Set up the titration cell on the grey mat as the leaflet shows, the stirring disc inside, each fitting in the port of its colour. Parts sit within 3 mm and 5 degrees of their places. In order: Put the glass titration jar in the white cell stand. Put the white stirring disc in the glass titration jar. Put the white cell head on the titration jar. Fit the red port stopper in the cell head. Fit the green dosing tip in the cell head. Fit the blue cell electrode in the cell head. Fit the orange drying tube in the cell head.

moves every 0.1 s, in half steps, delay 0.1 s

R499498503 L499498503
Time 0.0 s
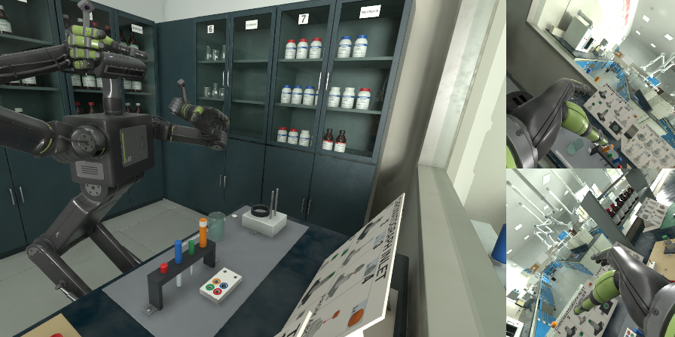C516 R433481377597512480481493402096t515488623i521606624m504606625r487607622l472604602e345510363 L459522467529523407404504471096t515512623i521394624m504394625r487393622l472396602e454555556

B503501495
B509503481
B517506463
B524509448
B529510439
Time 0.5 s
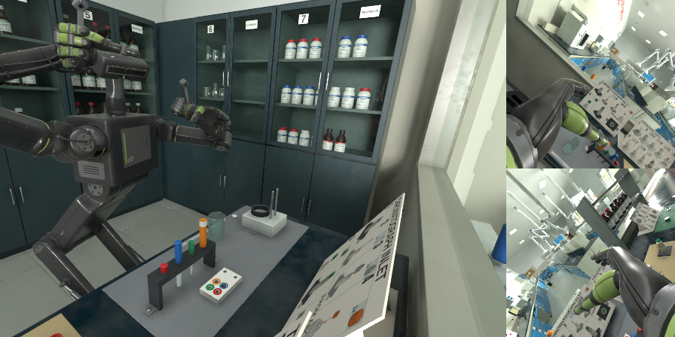C516 R426481370594512468469494405096t515488623i521606624m504606625r487607622l472604602e340509366 L464521457518523404402504483096t515512623i521394624m504394625r487393622l472396602e467555548

B531510437
B529509441
B523508450
B516505465
B508502484
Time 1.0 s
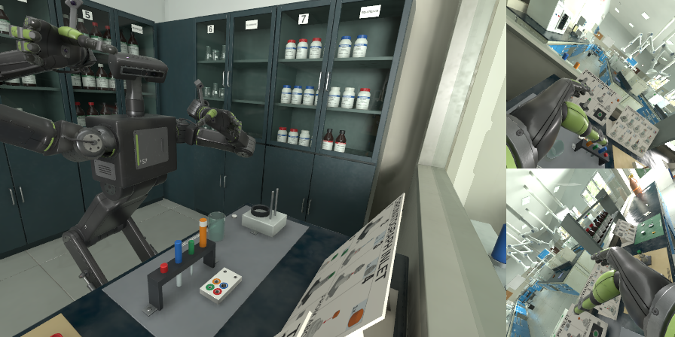C516 R418481361587512451452493413096t515488623i521606624m504606625r487607622l472604602e330510374 L471522439500523403400504501096t515512623i521394624m504394625r487393622l472396602e491555527

hold
hold
hold
hold
hold
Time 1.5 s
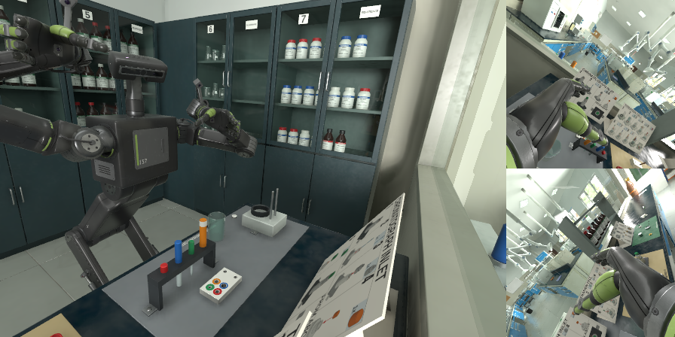C516 R418481362587512452452493412096t515488623i521606624m504606625r487607622l472604602e330510374 L470522440500523403400504501096t515512623i521394624m504394625r487393622l472396602e492555526

hold
hold
hold
hold
hold
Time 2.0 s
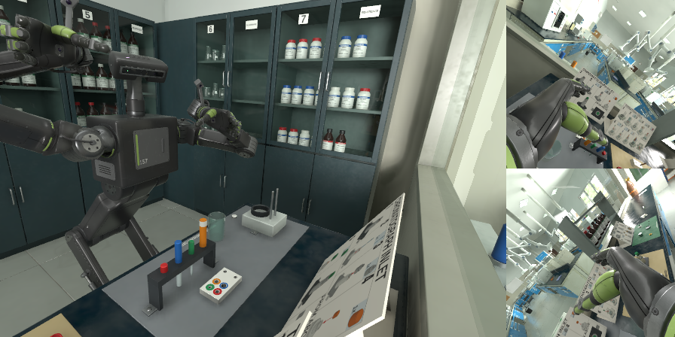C516 R418481361587512452452494412096t515488623i521606624m504606625r487607622l472604602e330510374 L470522440500523403400504501096t515512623i521394624m504394625r487393622l472396602e492555526

Ri499500500m500496500
Ri497500500m500476497r500484501l500495502
Ri496500500m501449480r500456492l502471507
Ri495500500m502444456r502437465l506442492
Rm502464456r503451448l507441464
Rm501486472r503477456l505465455
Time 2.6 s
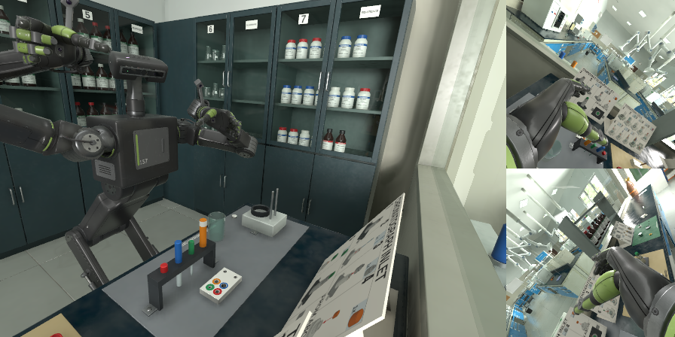C516 R418481361587512452452493413074t515488623i516605624m505549595r488551603l475560605e330510374 L470522440500523403400504501096t515512623i521394624m504394625r487393622l472396602e492555526

Rl501492466
Rm500499495r500500495l500500486
Rr500500496l501500494
hold
Rr500500498 Li501500500r500507501l500501500
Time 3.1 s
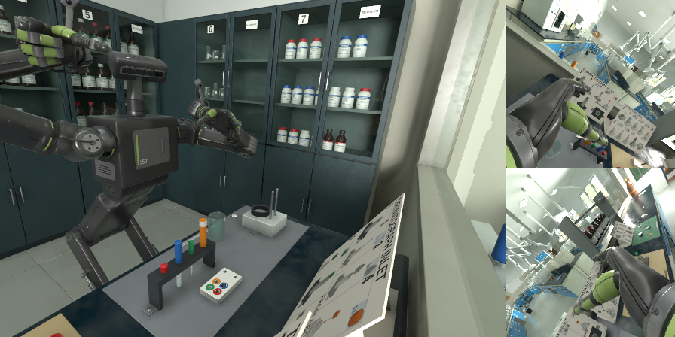C516 R418481361587512452452493413072t515488623i515605624m506544575r490540568l479539561e330510374 L470522440500523403400504501096t515512623i521394624m504394625r487393622l472396602e492555526

Rr500500499 Li502500500m501500500r500533498l502518507
Lm502500500r502562474l505549500
Li502500500r502556453l507563475
Lr503533451l505546453
Lr502508471l503518460
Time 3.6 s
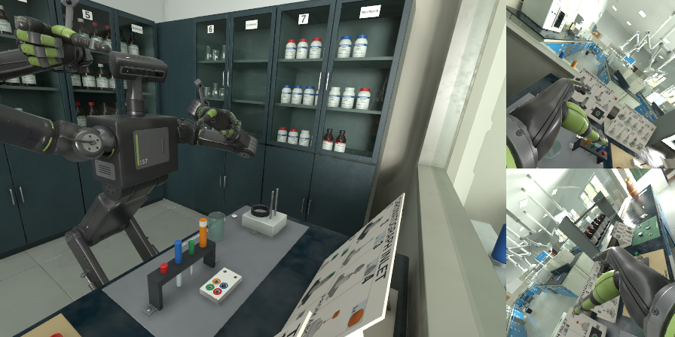C516 R418481361587512452452493412072t515488623i515605624m506544575r490540567l479539560e330510374 L470522440500523403400504501096t515512623i523395624m506394625r490457588l477455593e492555526

Ll500501479
Ll501500496
Lr500499496l501499496
hold
Ll500499498
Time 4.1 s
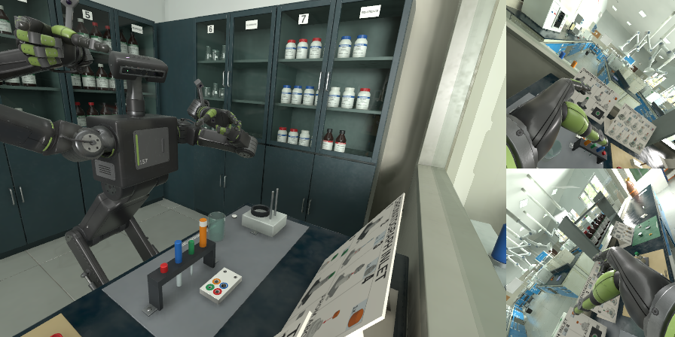C516 R418481361587512452452493412072t515488623i515605624m506544575r490540567l479539560e330510374 L470522440500523403400504501096t515512623i524395624m506394625r490460568l479461561e492555526

hold
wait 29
R503500503
R504506502504496499500
R508514500511492498500
R514520501516490496500e496508498
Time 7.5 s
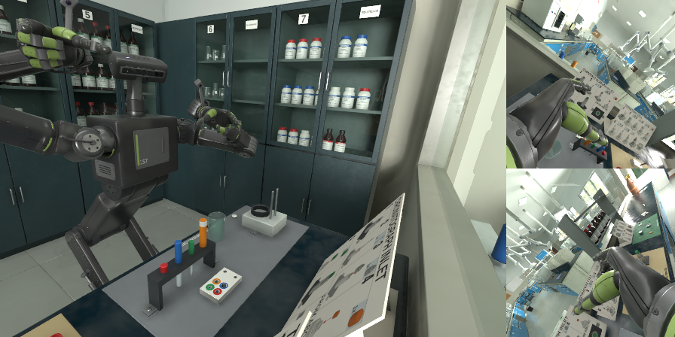C516 R419484361589514456455499410072t515488623i515605624m506544575r490540567l479539560e330511373 L470522440500523403400504501096t515512623i524395624m506394625r490460567l479461560e492555526

R520528504521486494500e493508501
R522536507529482493500e492516497
R527544508536478492500e493524493
R531548513542476489500e495528491
R535552520549474485500e496530490
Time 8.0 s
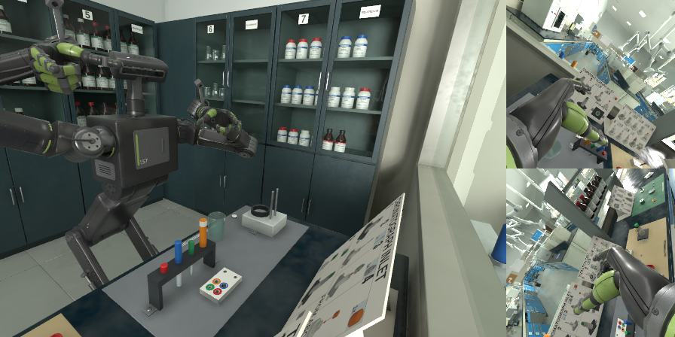C516 R426494363596516475472527408072t515488623i515605624m506544575r490540567l479539560e328516372 L470522440500523403400504501096t515512623i524395624m506394625r490460567l479461560e492555526

R537552528556472484500e498532489
R539550540564470481500e499534487
R538546550573470479500e502538487
R536538560580470478500e503542486
R535526565587470477500e509544483
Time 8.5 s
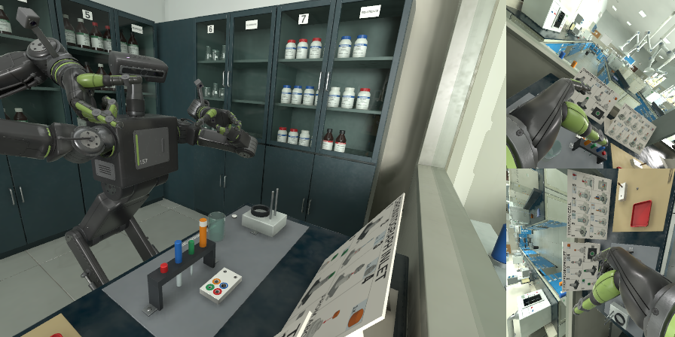C516 R437507376600501509504580441072t515488623i515605624m506544575r490540567l479539560e328525369 L470522440500523403400504501096t515512623i524395624m506394625r490460567l479461560e492555526

R532512571597470476500e512546484
R528498572604472477500e516548482
R524482568610472481500e519546482
R520468560614472485500e526544481
R519456550621472490500e532546482
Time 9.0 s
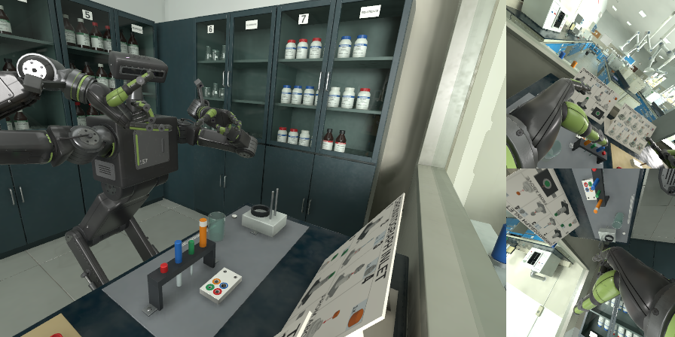C516 R444505394593466516526589538072t515488623i515605624m506544575r490540567l479539560e332537365 L470522440500523403400504501096t515512623i524395624m506394625r490460567l479461560e492555526

R520450536626474495500e535546482
R522448518627474503500e540542482 Le501500499
R525450504627474508500e545538481
R533456491625472515500e549532482
R543472482624472522500e552524485
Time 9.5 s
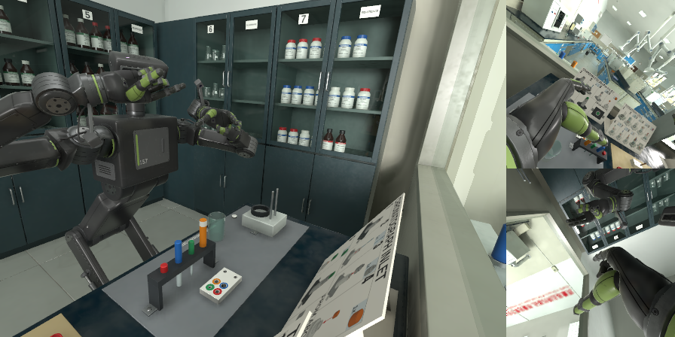C516 R451492396594466492506494600072t515488623i515605624m506544575r490540567l479539560e342546360 L470522440500523403400504501096t515512623i524395624m506394625r490460567l479461560e492555526

R552486477622474526500e554522488
R560502477619476535500
R567520482613476540500
R571536492607478543500
R572552499601482548500
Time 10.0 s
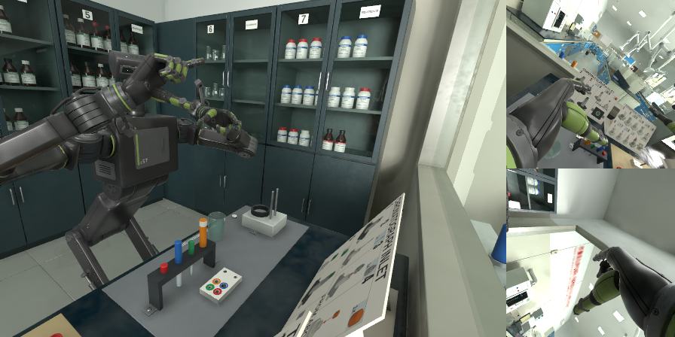C516 R469497390600509500509409540072t515488623i515605624m506544575r490540567l479539560e357550357 L470522439500523403400504501096t515512623i524395624m506394625r490460567l479461560e492555526

R569566510591484552500
R564576523584486553500
R557582532577488557500
R548584537568492557500e543490499
R536584543560494556500e542484502
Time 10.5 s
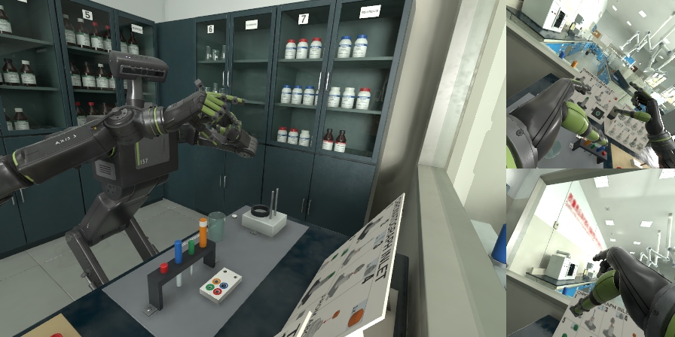C516 R486523398580548538559426468072t515488623i515605624m506544575r490540567l479539560e370549357 L470522440500523403400504501096t515512623i524395624m506394625r490460567l479461560e492555526

R525582545550496554500e537486502
R515578546543500553500e534488501
R507570543536502548500e534486504
R500562541529502544500e527486503
R496554537524502541500e524484502
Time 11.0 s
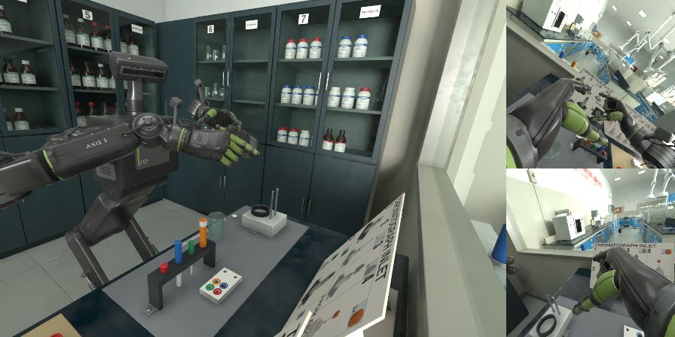C516 R488542409556560557581471449072t515488623i515605624m506544575r490540567l479539560e378545357 L470522440500523403400504501096t515512623i524395624m506394625r490460567l479461560e492555526

R493546531518502535500e521488502
R493536525514502527500e518492502
R494528520510500520500e513492502
R494518514505500514500
R494506508502500509500
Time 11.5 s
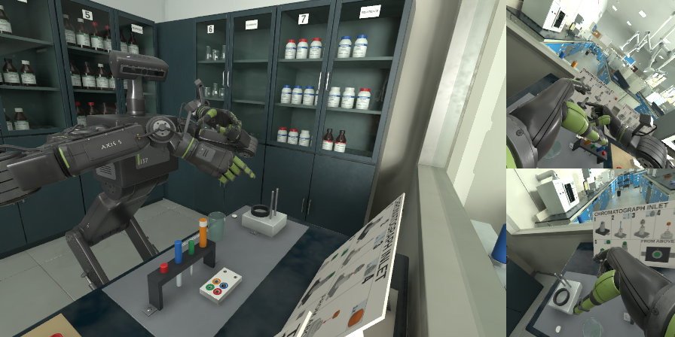C516 R486552415541564564584499446072t515488623i515605624m506544575r490540567l479539560e382543358 L470522440500523403400504501096t515512623i524395624m506394625r490460567l479461560e492555526

R497502506
hold
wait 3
R498496504
R497494506
hold
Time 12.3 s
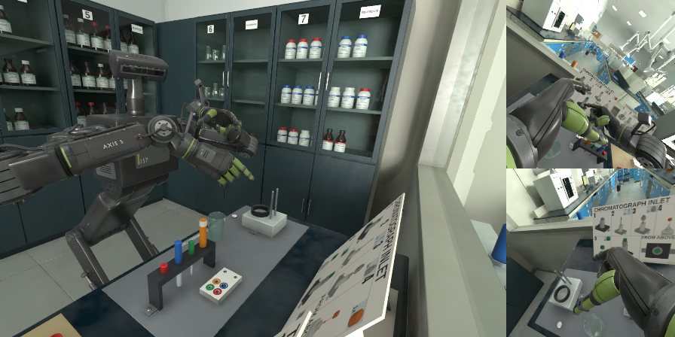C516 R486552416541564565585500447072t515488623i515605624m506544575r490540567l479539560e383543358 L470522440500523403400504501096t515512623i524395624m506394625r490460567l479461560e492555526

hold
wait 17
L501518501513500499500t500497501i500504501m500504500
L503542500525502501500t500488501i500515501m500512500
L506566500528502501500m500512500
L508584500525500501500t500488500m500511500
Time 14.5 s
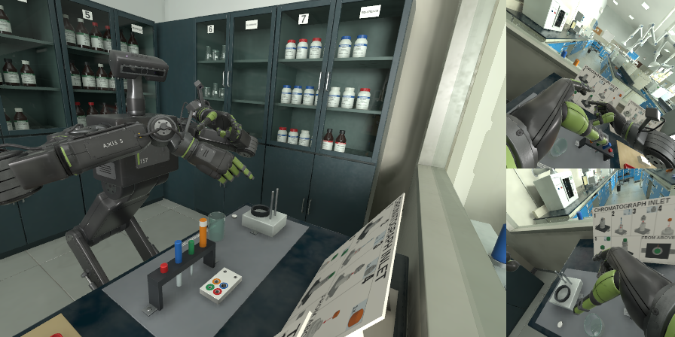C516 R486552416541564565585500447072t515488623i515605624m506544575r490540567l479539560e383543358 L471528439499534406400504502087t515505625i524405626m506401625r490460567l479461560e492556527

L508594500524500502500t500490501i500502500m500505500r500500498l500500499e496536520
L507598499523500501500t500497500m500503500r500500499l500501500e495536521
L507600499521500499500l500501500e492538521
L507598499521502499500l500500501e489536521
L507598499523502501500e488532514
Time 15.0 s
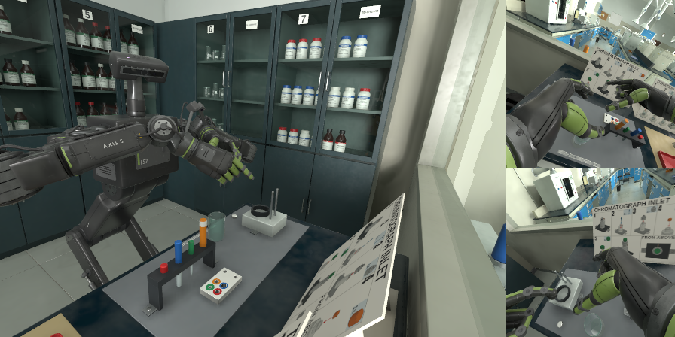C516 R486552416541564565585500447072t515488623i515605624m506544575r490540567l479539560e383543358 L473556439498554416400502503072t515496624i524409626m506409625r490460566l479462560e490566533

L506590497524500502500e491528505
L504574499523500501500e493518498
L501552499521500499500
L499528501514500501500
hold
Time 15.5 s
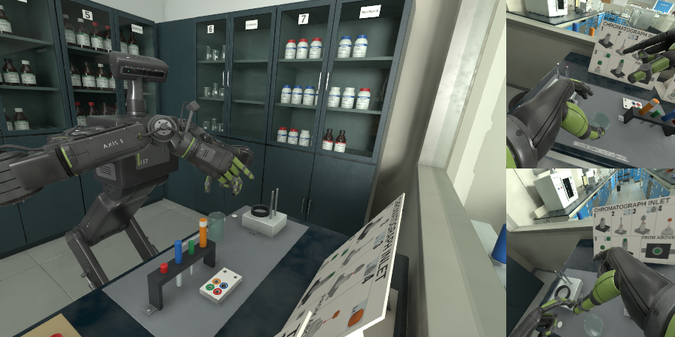C516 R486552416541564565585500447072t515488623i515605624m506544575r490540567l479539560e383543358 L475577438497571429400500504073t515497624i524410626m506409625r490460566l479461560e488571533

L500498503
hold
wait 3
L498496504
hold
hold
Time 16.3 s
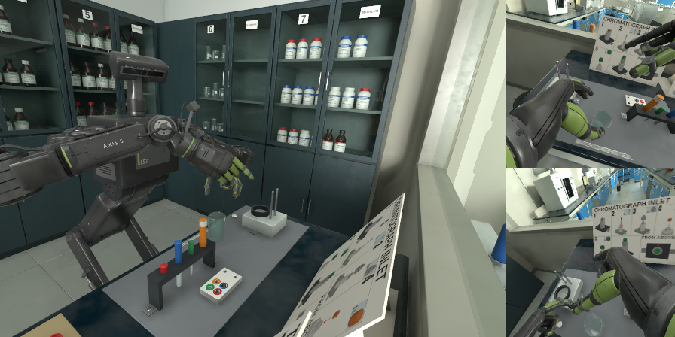C516 R486552416541564565585500447072t515488623i515605624m506544575r490540567l479539560e383543358 L475577438497571429400500504073t515497624i524410626m506409625r490460566l479461560e488571533

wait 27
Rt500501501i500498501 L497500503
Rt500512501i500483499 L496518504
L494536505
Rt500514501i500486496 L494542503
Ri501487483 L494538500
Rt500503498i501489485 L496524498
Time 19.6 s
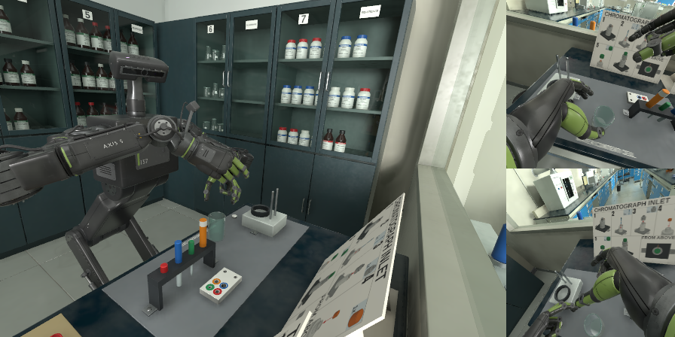C516 R486552416541564565585500447048t515502625i515587622m506544575r490540567l479539560e383543358 L474585439497571429400500504073t515497624i524410626m506409625r490460566l479461560e486576535

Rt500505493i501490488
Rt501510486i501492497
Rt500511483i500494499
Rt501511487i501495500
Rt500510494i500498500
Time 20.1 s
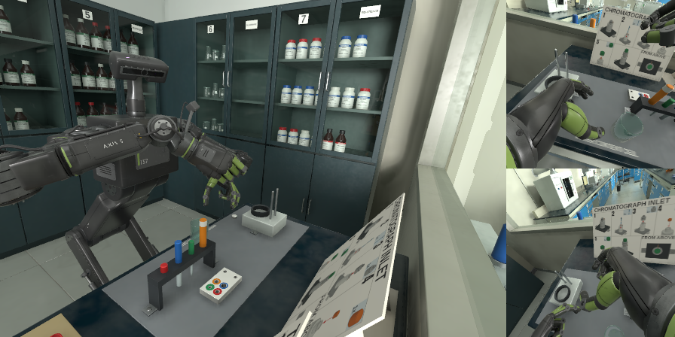C516 R486552416541564565585500447028t516515610i517571608m506544575r490540567l479539560e383543358 L473587438497571429400500504073t515497624i524410626m506409625r490460566l479461560e486577535

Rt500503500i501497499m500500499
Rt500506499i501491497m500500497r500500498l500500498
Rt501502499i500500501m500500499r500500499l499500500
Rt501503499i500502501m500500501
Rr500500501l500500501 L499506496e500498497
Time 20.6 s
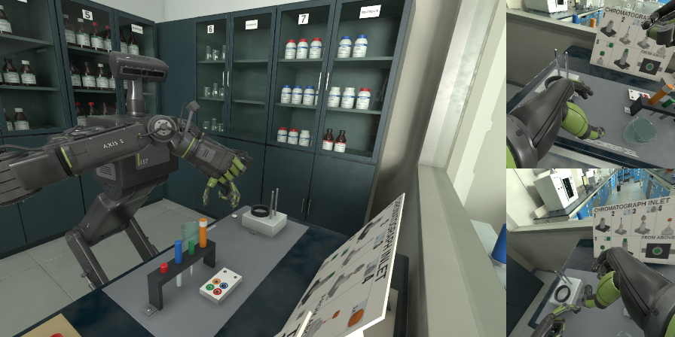C516 R486552416541564565585500447017t517523606i517567608m506544573r490540565l478539559e383543358 L473587438497571429400500504073t515497624i524410626m506409625r490460566l479461560e486577535

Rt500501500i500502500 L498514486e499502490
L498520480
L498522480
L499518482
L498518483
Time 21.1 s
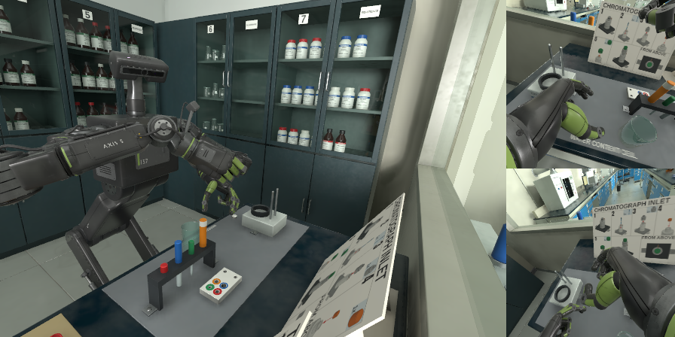C516 R486552416541564565585500447017t517524606i517569608m506544575r490540566l479539559e383543358 L473592433497571430400500504073t515497624i524410626m506409625r490460566l479461560e485579531

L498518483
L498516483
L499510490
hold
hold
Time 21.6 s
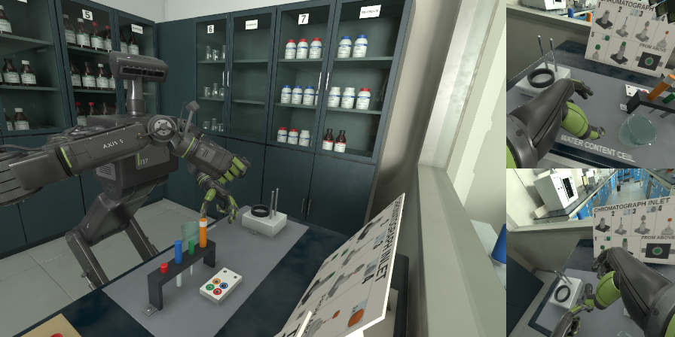C516 R486552416541564565585500447017t517525606i517569608m506544575r490540566l479539559e383543358 L473596429497571430400500504073t515497624i524410626m506409625r490460566l479461560e483581529

hold
L483480496500506500500
L465464486500512500500e508482476
L451454477499520499500e510474466
L446454471499526499500
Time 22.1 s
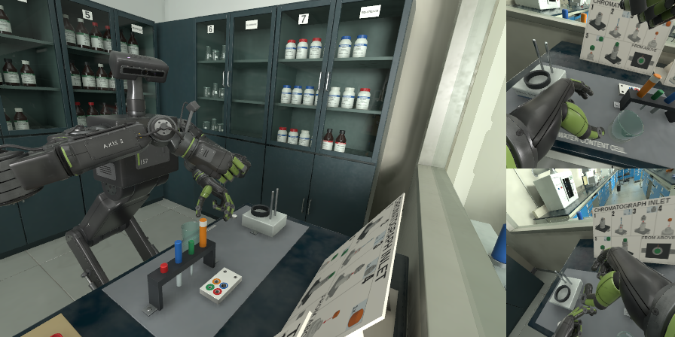C516 R486552416541564565585500447017t517525606i517569608m506544575r490540566l479539559e383543358 L467590426491571430401500513073t515497624i524410626m506409625r490460566l479461560e485578524

L452472468500518500500
L466492469500508500500
L482500481500504500500
hold
hold
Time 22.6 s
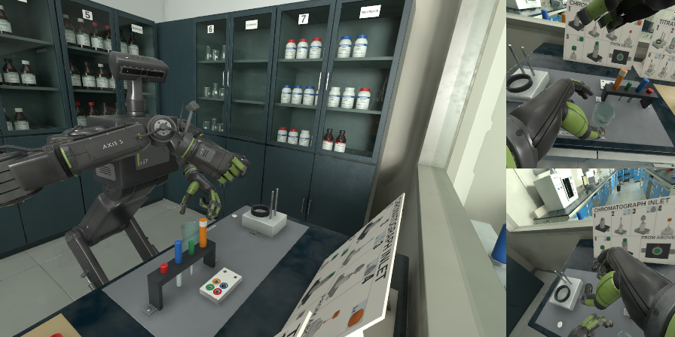C516 R486552416541564565585500447017t517525606i517569608m506544575r490540566l479539559e383543358 L459587419485571431402500522073t515497624i524410626m506409625r490460566l479461560e484577516

hold
hold
hold
L497508494
L496516484
L495520480
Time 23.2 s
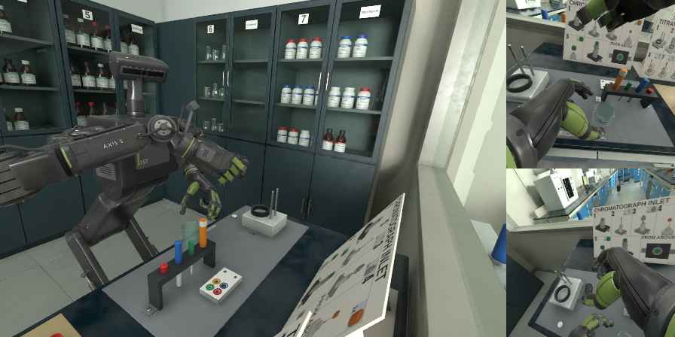C516 R486552416541564565585500447017t517525606i517569608m506544575r490540566l479539559e383543358 L459588418485571431402500522073t515497624i524410626m506409625r490460566l479461560e483578515

L494520481
L495518483e493504487
L494518484e493502487
L495516483
L495516486
